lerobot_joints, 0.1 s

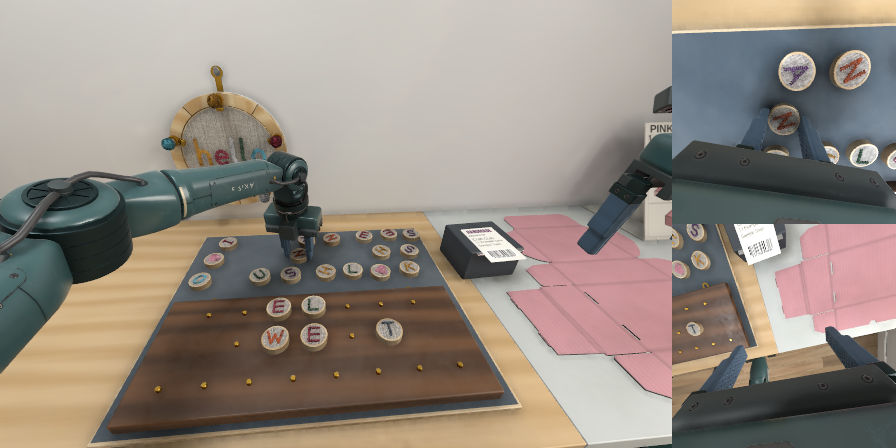R joints 140 79 -106 113 -73 111 -144, 352 -382 229, 13 -1 -99, 0 -100 1, 110. L joints 96 4 -107 48 -78 76 -152, 618 43 26, 11 -3 -99, -26 -97 0, 41. Torso joints 263. Base. Camera 119 -6 413, 85 -6 -53, -7 -100 0
{"right_j1.pos": 140.1, "right_j2.pos": 78.9, "right_j3.pos": -106.1, "right_j4.pos": 113.1, "right_j5.pos": -72.7, "right_j6.pos": 110.6, "right_j7.pos": -143.8, "right_grip.pos": 100, "left_j1.pos": 96.4, "left_j2.pos": 4.4, "left_j3.pos": -106.6, "left_j4.pos": 48.2, "left_j5.pos": -77.7, "left_j6.pos": 76.5, "left_j7.pos": -152.3, "left_grip.pos": 37, "t1.pos": 262.9, "forward.pos": 0.0, "left.pos": 0.0, "turn_left.pos": 0.0}

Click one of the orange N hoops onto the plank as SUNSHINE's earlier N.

{"right_j1.pos": 140.2, "right_j2.pos": 78.9, "right_j3.pos": -106.1, "right_j4.pos": 113.1, "right_j5.pos": -72.7, "right_j6.pos": 110.6, "right_j7.pos": -143.8, "right_grip.pos": 100, "left_j1.pos": 96.7, "left_j2.pos": 4.4, "left_j3.pos": -106.5, "left_j4.pos": 48.3, "left_j5.pos": -77.6, "left_j6.pos": 76.8, "left_j7.pos": -152.4, "left_grip.pos": 28, "t1.pos": 263.0, "forward.pos": -0.2, "left.pos": 0.0, "turn_left.pos": 0.0}
